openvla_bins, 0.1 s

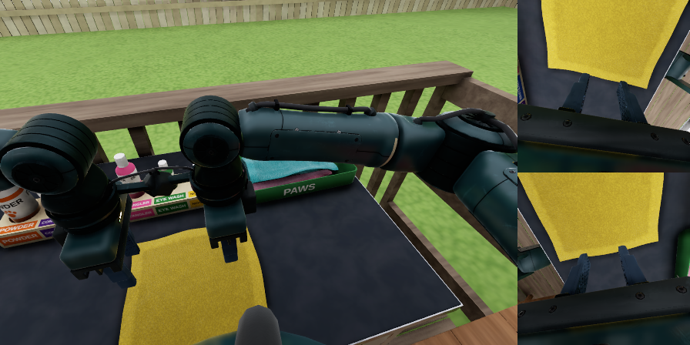R -50 111 408, 0 74 67, -24 -65 72, 43. L -196 138 378, 0 75 66, 25 64 -72, 42. Base. Head 0 42. Camera 481, 0 -74 -67

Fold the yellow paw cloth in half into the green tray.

128 128 128 128 128 128 99 128 128 128 128 128 128 97 128 128 128 128 128
